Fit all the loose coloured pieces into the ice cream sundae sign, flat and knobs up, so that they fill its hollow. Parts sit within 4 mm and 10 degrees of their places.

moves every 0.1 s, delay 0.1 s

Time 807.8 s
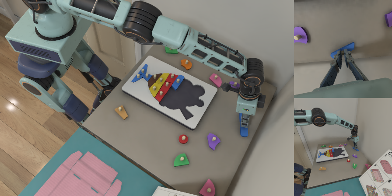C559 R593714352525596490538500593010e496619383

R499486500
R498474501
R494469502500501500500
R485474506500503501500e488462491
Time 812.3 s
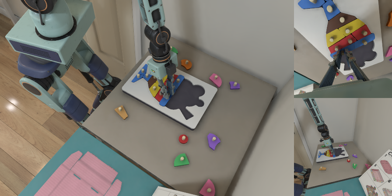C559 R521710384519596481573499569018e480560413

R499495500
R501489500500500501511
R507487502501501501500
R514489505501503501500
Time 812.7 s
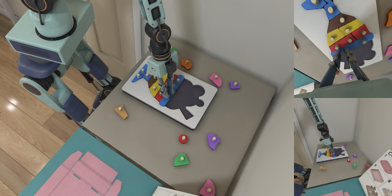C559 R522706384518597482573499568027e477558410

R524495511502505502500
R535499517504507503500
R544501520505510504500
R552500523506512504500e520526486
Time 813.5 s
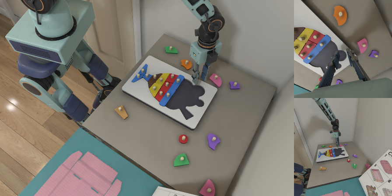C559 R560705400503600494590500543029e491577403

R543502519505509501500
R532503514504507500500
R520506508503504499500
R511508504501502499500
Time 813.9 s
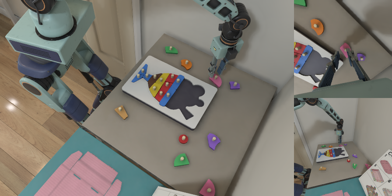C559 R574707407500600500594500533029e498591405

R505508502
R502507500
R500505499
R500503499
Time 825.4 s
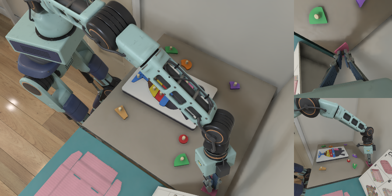C559 R550701295510595470595500530010e479600364

R495492537500518501500
R493498547500523501500
R492499555500527501500e515476534
R491500558500528501500
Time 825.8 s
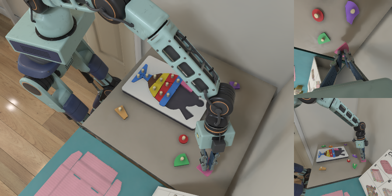C559 R547700316499595468600499496010e484588376

R491500560500529501500
R492500560501529501500
R492500560501530501500
R491500560501530501500
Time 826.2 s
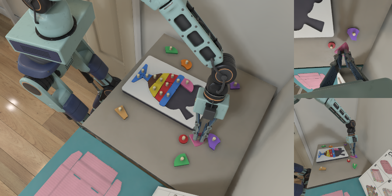C559 R544700342486595472589499454010e490582392

R492500559500529500500
R492500561500529500500e506494528
R492500560501529501500e504496523
R492500558501529501500e504497522
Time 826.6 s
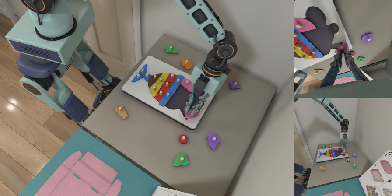C559 R540700369476595481560499420010e492579405

R493501555501527500500
R494502548500523500500
R496505537501518500500
R497508525501512501500
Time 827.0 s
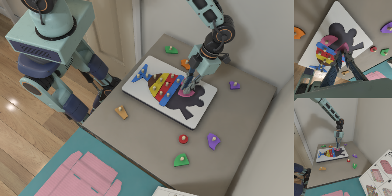C559 R538701386472595489535499406010e494577414

R498511513501507500500
R499511505
R500509500
R501507499500500500500
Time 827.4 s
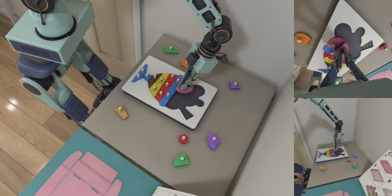C559 R538705390471595491529500404010e495580415

R501505499
R500503500
hold
hold
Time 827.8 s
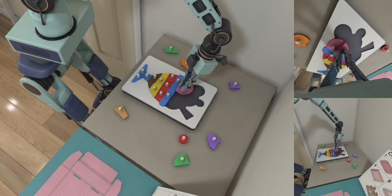C559 R538707389471595491529500404010e496581415

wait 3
R499501500
R499502499
R499503499
R499504499
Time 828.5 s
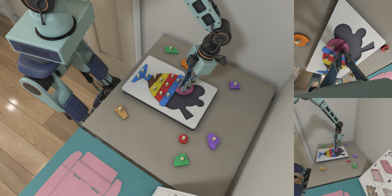C559 R538708389471595491529500404010e496581414

R500505500
R500504500
R501503500
R500503500
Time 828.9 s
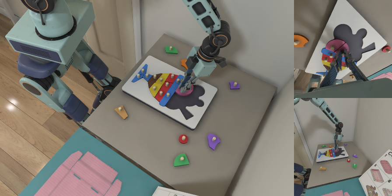C559 R538709389471595491529500404010e496582414

hold
R500501500
hold
hold
R500500500500500500510
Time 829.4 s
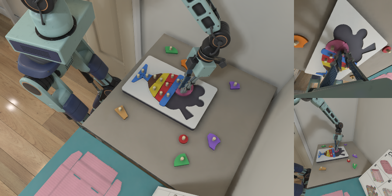C559 R538710389471595491529500404010e497583414

R500500500500500500508
hold
R500501500
R500498500
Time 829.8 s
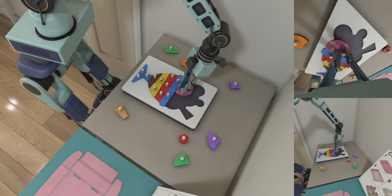C559 R538710389471595491529500404018e496583414

R500492500
R499487504500497499511
R499487509500492498500
R498491518501485497500
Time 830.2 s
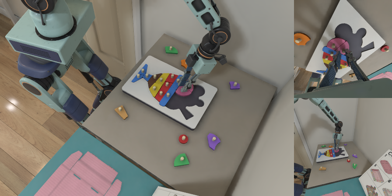C559 R537705391473596490534499406024e494578416

R496496527503477496500e488479510
R494499537504469494500e485476511
R494500543505463493500e483476512
R493500548507459494500
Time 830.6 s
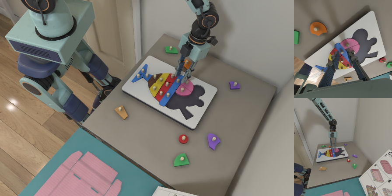C559 R535705409489598486577499436030e488568421

R493500548508459495500
R493500549509459496500
R493500549510459498500
R493500548510460499500
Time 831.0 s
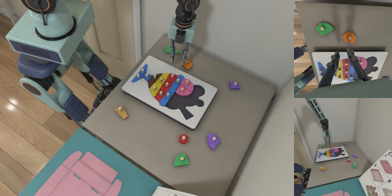C559 R532704428500600494599499486030e483562422

R492500547511460501500e501502481
R492501543510464502500e505507480
R495503535508471502500e508511484
R497505524505480502500
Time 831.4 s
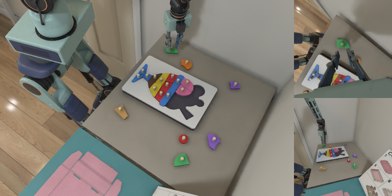C559 R530705446498600507593499538030e485564416

R498508514503488502500
R499509506502495501500
R499508502
R500506500501500500500
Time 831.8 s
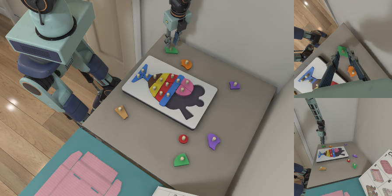C559 R529708450496599509588499548030e487568415

R500504500
R500502500
hold
hold
R500504499
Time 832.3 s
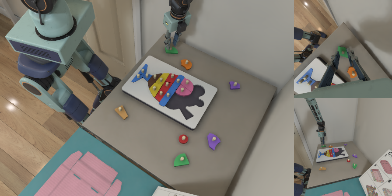C559 R529709450496599510588499548030e488569415

R500507499500500499500
R500510499
R500511499500500500494
R500509500
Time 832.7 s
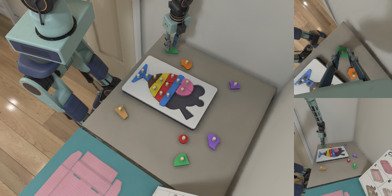C559 R529713450496599510588498548030e490571416

R500505500
hold
hold
R500503500500500500490
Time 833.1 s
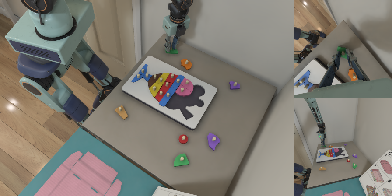C559 R529714450496599510588499548024e490572416

R500503501500500500490
R501503501500500499481
hold
hold
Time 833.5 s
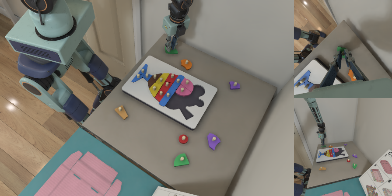C559 R529714450497600509588498548012e490572417

hold
hold
hold
hold
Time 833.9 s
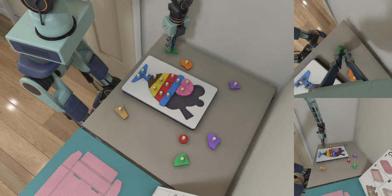C559 R529714450497600509588498548010e490572417

hold
R501495500
R501487500
R500476498
R499471496500501501500
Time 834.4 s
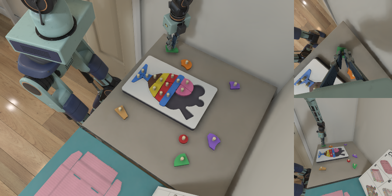C559 R529709450497600509588498548010e487568416

R500475488500503501500
R501483477500506500500
R502491464500510500500e489493476
R502497454500512500500e491498472
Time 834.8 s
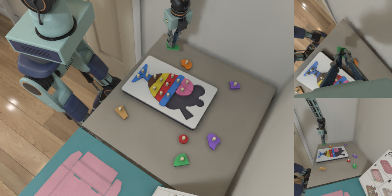C559 R529700440498600509592498540010e481562409

R503500447501514500500e491499473
R503500442500516500500e490499473
R503500442499516500500
R503501442499515500500
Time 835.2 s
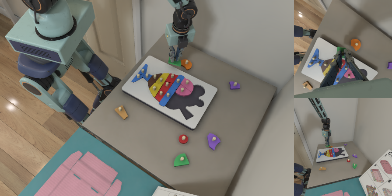C559 R531700412500599510599498515010e477562397

R503500442500515500500
R502500443500515500500
R502501448499514500500
R502503454499512500500
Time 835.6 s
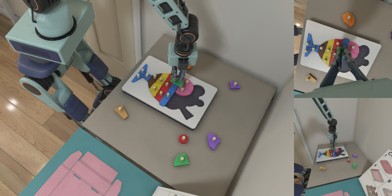C559 R531701388502599510600498494010e473564387

R502506465499509500500
R501508477499506500500e500509487
R501509489499503500500e501508492
R500510496e503507497
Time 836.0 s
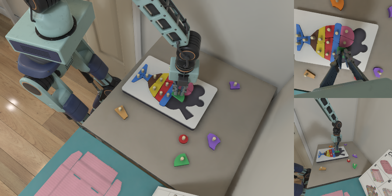C559 R531704380503600509599499486010e473567381

R500509499e504505499
R500507500e504504499
R500505500e503503499
Re501502500
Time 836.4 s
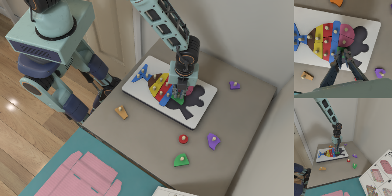C559 R531707379503600509599499486010e474569381

hold
R500500500
hold
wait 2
R500500500501501500500
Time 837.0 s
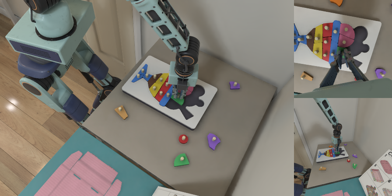C559 R532707379503600509599498486010e474570381

R500501500
R500503500500501500500
R500505500
R500505501
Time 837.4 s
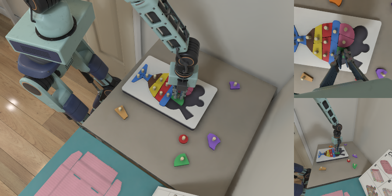C559 R532708379503600509599498485010e475570381

R500505501
R500506501
R501505502
R500500500
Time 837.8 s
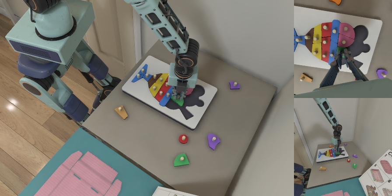C559 R532709379503600509599498484010e475571381

R500500501
hold
hold
hold
hold
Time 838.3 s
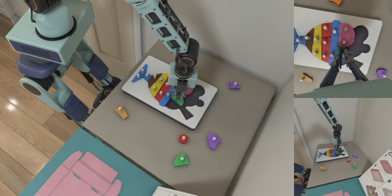C559 R532709379503600509599498485010e475571381

R500495500
R500491500
hold
R500499500
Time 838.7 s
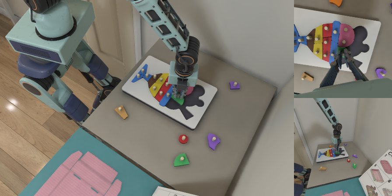C559 R531707380503600509599498485010e474569381

hold
hold
hold
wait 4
R500500500498500500500
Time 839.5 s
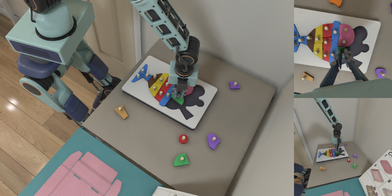C559 R532707379503600509599498485010e474569381

R500500500496499500500
R500500501493499501500
R500500502491499501500
R500499502492500501500
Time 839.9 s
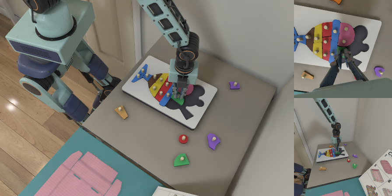C559 R531707380502600500599498486010e477567388

R501499500495500500500
R500500500497500500500
hold
hold
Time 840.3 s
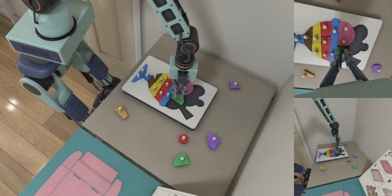C559 R532707380502600495599497486010e479566393

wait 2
R500501500
R500502500
R500504501
R500505501
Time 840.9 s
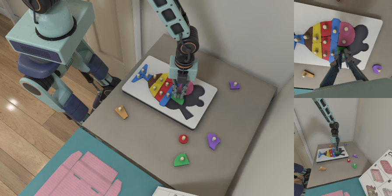C559 R532707380502600495599498486010e479567393

R500505500
R500505500
R500504500
R500503500
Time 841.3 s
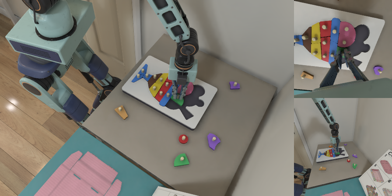C559 R531710380502600495599498486010e480568393

R500502500
hold
R500501500
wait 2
R500501500500499500510
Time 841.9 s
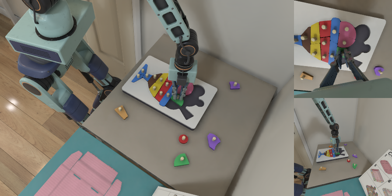C559 R532710380502600495599498486010e480568393

R500501500500499500508
hold
hold
hold
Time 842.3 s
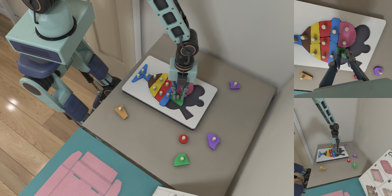C559 R532710380502600495599498487018e480568393

hold
R499495500
R499489499500501500511
R500486493501503500500
R500489485501505500500
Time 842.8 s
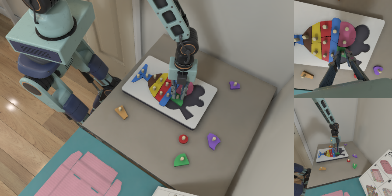C559 R531707380502600495599498486026e478566392

R500494472501508500500
R501498462501512500500
R500500450501516500500e495512474
R500501442501519500500e495516471
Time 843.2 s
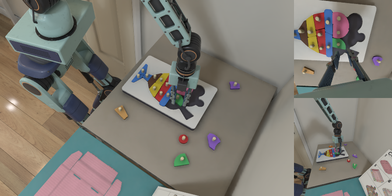C559 R531705366501600497596498471029e476569385

R500500437501520500500e495519471
R501500438501520500500
R501500438501520499500
R500501442501519499500
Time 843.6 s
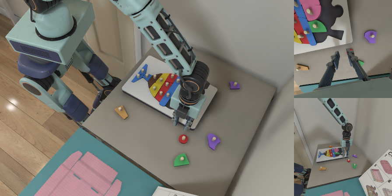C559 R531705339500600499583499444029e474578372

R500502451500515499500
R500504460500512499500
R501506476500508499500
R500508487499505500500
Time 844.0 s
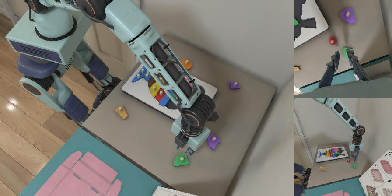C559 R531706319501600500569500427029e474587365

R500509494
R501508498
R501505500
R500502500
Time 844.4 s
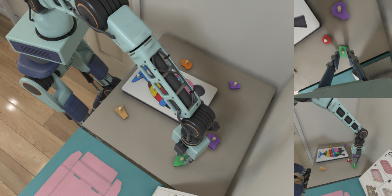C559 R531709317500600500566500425029e475590365

hold
R500501500
hold
hold
R499503500
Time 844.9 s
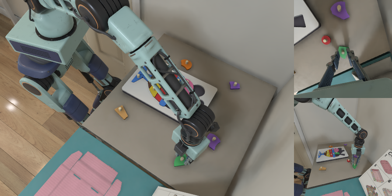C559 R531710317500600499567499425029e475590365

R499507500
R499510500
R500510499500500500494
R500508499
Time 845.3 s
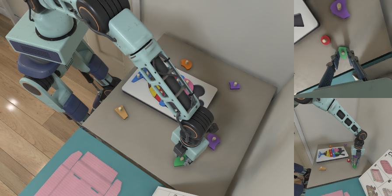C559 R530713317500600500567500425029e476593364

R500505500
hold
R500503500500500500492
hold
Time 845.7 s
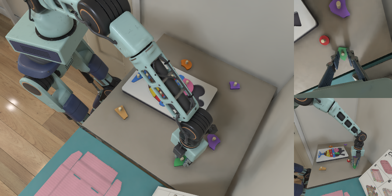C559 R530714317501600499567499425028e476593364

R500503500500500500475
hold
hold
hold
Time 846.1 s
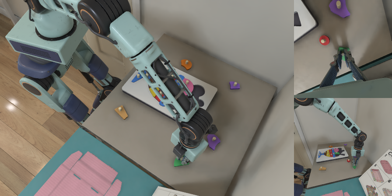C559 R530714317501600499567499425011e476593364

hold
hold
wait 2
R500494500
R500485500e495490500
